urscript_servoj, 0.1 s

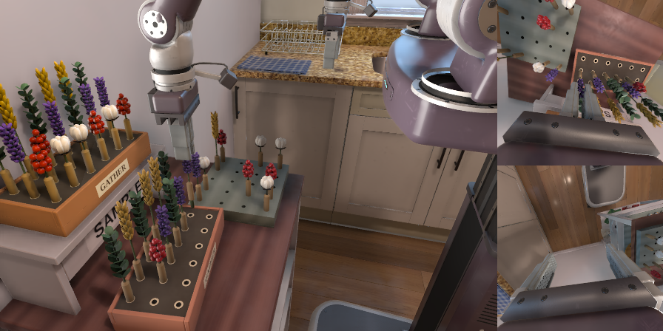R joints 27 3 34 124 0 18 -27, 285 -300 248, 0 0 -100, 0 100 0, 94. L joints 4 35 26 86 0 34 6, 482 220 200, -1 0 -100, -19 98 0, 12. Torso joints 912. Base. Camera 196 694 511, 27 -80 -54, -95 -32 -1
servoj([0.4628, 0.0537, 0.6013, 2.1718, 0.0036, 0.3156, -0.4663]) # right
rq_move(0) # right
servoj([0.0739, 0.6090, 0.4541, 1.4974, -0.0004, 0.5926, 0.1132]) # left
rq_move(221) # left
set_torso([0.912])
set_base([0.000, 0.000, 0.0000])

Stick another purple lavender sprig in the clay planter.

servoj([0.4628, 0.0533, 0.6014, 2.1723, 0.0018, 0.3154, -0.4645]) # right
servoj([0.0877, 0.6261, 0.4547, 1.4834, -0.0086, 0.5861, 0.1063]) # left
rq_move(229) # left
set_base([0.000, 0.000, 0.0001])
